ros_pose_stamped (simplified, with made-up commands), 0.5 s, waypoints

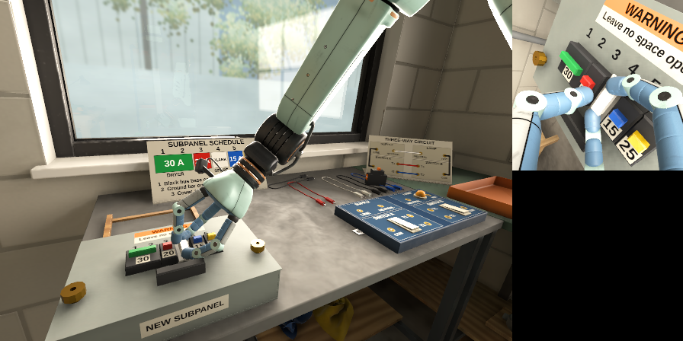R 407 219 85, 12 71 -69, -11 -68 -72, 23, tips 0 -14 143, 22 6 145, -21 5 145. Base. Camera 59 332 330, 76 -57 -30, -59 -81 5
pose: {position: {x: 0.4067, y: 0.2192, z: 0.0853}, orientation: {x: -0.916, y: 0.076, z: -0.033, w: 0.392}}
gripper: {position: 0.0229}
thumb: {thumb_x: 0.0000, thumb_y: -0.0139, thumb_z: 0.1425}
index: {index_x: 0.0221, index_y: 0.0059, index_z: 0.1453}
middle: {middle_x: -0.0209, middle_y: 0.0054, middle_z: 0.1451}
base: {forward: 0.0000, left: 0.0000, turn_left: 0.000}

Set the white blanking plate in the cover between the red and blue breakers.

pose: {position: {x: 0.4059, y: 0.2207, z: 0.0852}, orientation: {x: -0.915, y: 0.075, z: -0.034, w: 0.395}}
gripper: {position: 0.0529}
thumb: {thumb_x: 0.0000, thumb_y: -0.0322, thumb_z: 0.1461}
index: {index_x: 0.0309, index_y: 0.0185, index_z: 0.1473}
middle: {middle_x: -0.0311, middle_y: 0.0186, middle_z: 0.1470}
base: {forward: 0.0003, left: 0.0002, turn_left: 0.000}
